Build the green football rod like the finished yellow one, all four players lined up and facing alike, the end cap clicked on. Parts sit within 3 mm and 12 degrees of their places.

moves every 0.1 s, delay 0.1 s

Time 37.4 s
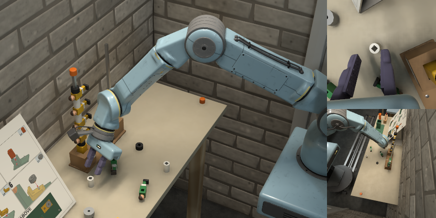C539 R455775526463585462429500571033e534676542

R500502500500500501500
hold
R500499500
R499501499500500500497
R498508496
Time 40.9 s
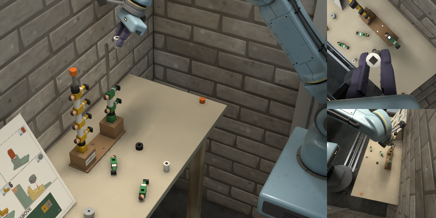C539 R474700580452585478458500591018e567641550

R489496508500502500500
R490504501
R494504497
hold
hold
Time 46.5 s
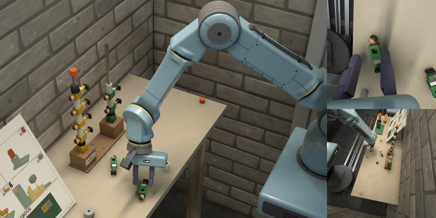C539 R491777513495593465401500514031e541664537

R504518507500501500500
R503520506
R502518502
R501513500
R501508500499500500481
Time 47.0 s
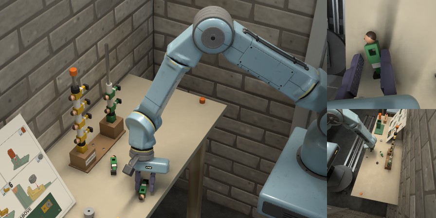C539 R492786515494594465401500515029e538669540

hold
R501500500
hold
hold
hold
R500491500
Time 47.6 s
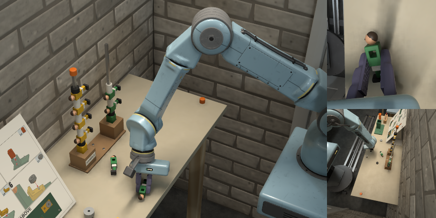C539 R493787515494593464401500515017e537670541

R500480501
R498467507501501499500
R496458514501502499500
R494454522500503500500
R492452531500504500500
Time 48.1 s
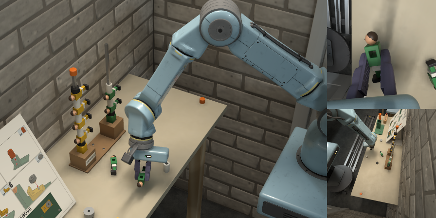C539 R492774518494594465401500516017e543661539

R490452536500505500500e521479513
R490452538500505500500e520482514
R490454539500505500500
R490455538500505500500
R489455539500505500500
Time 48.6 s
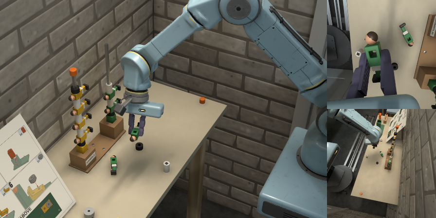C539 R487748537491593466403500525017e554650544

R489455538500505500500
R489455539500506500500
R490454539500506500500
R489456539500505500500
R488456539500505500500
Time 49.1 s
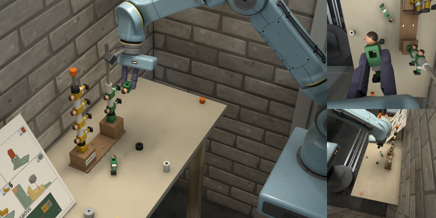C539 R482723558488593467406500535017e559647550

R488459539500505500500
R488461538500505500500
R486471531500504500500
R485484521500503501500
R486496511500502501500
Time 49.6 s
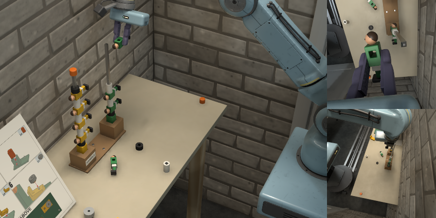C539 R475701579485594468410501543017e555654558

R489504505
R494505501
R498503500
hold
hold
